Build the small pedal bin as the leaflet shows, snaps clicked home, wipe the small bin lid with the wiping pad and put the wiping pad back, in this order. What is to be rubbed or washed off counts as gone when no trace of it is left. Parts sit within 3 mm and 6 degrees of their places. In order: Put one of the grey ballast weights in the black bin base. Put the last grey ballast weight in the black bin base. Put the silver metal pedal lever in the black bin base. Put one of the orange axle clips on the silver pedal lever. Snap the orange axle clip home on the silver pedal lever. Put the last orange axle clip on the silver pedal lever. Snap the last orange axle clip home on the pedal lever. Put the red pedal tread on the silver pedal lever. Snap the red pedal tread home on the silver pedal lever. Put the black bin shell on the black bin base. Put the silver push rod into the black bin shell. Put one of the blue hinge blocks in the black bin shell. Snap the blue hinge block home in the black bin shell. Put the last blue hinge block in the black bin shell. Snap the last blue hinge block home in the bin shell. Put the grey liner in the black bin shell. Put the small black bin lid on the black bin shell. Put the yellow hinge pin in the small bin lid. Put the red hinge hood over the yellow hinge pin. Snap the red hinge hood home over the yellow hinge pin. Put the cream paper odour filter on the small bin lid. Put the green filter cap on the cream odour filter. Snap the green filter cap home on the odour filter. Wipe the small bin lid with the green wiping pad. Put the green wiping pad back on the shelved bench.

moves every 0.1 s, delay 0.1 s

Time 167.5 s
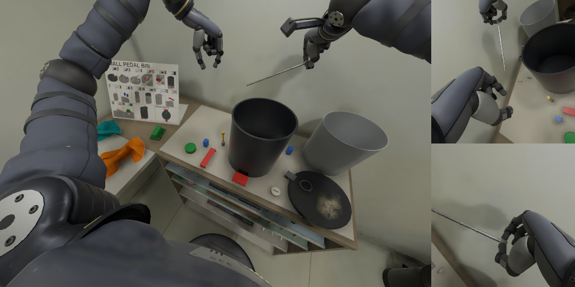C551 R575551374530593519509477597000t518536606i519556608m507545563r490543556l478542551e600523272 L496551370500600500405500469013t515473624i515434625m506457574r490460566l479461560e415545331

R490481501505488489500
R490483499505488489500
R490485497505488489500
R491487496505488488500
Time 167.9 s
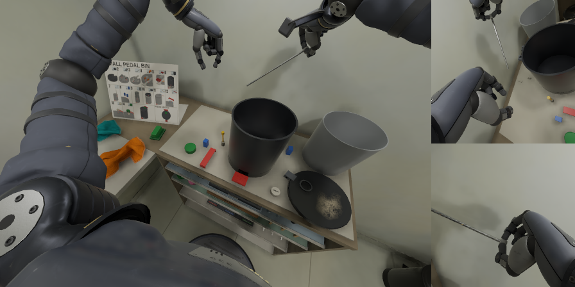C551 R571543374541585532486471595000t518536606i519556608m507545563r490543556l478542551e600520270 L496551370500600500405500469013t515473624i515434625m506457574r490460566l479461560e415545331

R491488495505487488500
R491489495505487489500
R492489494506488489500e507494490
R492490494505488489500
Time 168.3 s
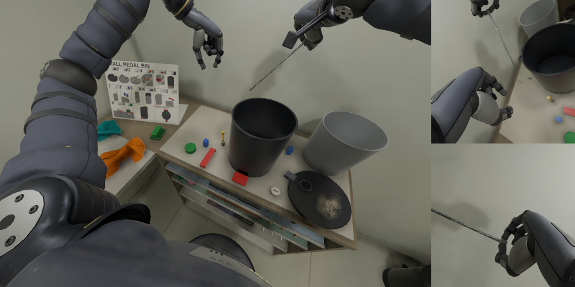C551 R567537373548574547462468587000t518536606i519556608m507545563r490543556l478542551e602518267 L496551370500600500405500469013t515473624i515434625m506457574r490460566l479461560e415545331

R492490494505488488500
R491489494505487488500
R492490494505487489500
R492490494505488489500t500516490i504482487
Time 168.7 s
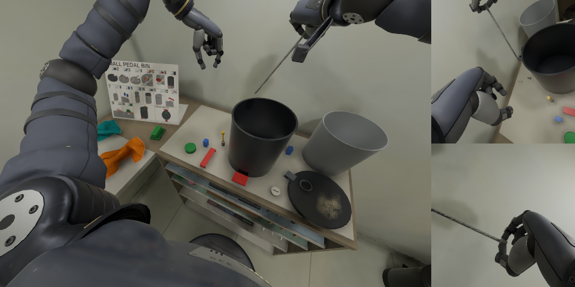C551 R563532371550560562441471575000t518536606i519556608m507545563r490543556l478542551e605516263 L496551370500600500405500469013t515473624i515434625m506457574r490460566l479461560e415545331

R492490494505488488500
R492489494505488488500
R492489494505487488500
R493490495505487488500
